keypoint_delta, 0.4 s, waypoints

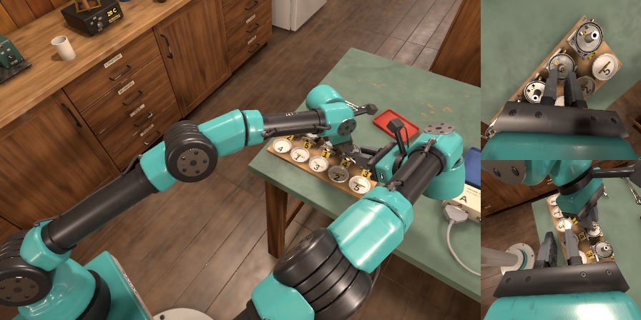R 258 666 486, -58 47 67, 76 0 65, 18. L 256 759 601, 45 89 -2, -5 0 -100, 16. Camera 1692, -7 80 59, 100 9 0

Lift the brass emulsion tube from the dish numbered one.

R500500500 L456487521488498468508499482
